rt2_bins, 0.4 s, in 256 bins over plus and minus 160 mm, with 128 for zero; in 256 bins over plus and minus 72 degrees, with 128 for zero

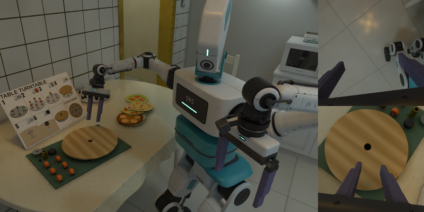R 414 -453 125, 29 29 -91, 70 -72 -1, 44. L 270 385 342, 0 0 -100, 0 -100 0, 128. Base. Camera 711 696 820, -46 -76 -47, -87 50 5

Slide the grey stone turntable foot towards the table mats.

0 111 31 129 135 120 68 167 128 128 128 128 128 128 0 128 128 128
